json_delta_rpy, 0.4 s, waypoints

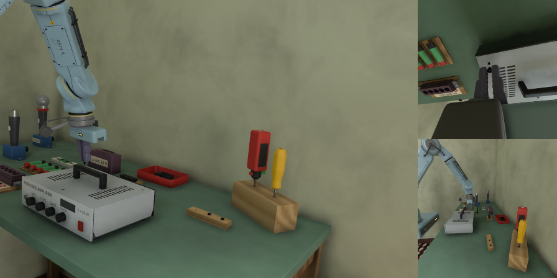R 516 112 109, 13 0 -99, 0 -100 0, 7. Base. Camera -44 -663 352, 82 55 -18, 57 -82 10

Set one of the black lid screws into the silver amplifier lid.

{"arm": {"position": {"x": -0.1, "y": -0.3, "z": -3.1}, "rotation": {"roll": 0.1, "pitch": 0.0, "yaw": 0.0}, "grip": 0.07}, "base": {"forward": 0.0, "left": -0.2, "turn_left": 0.0}}
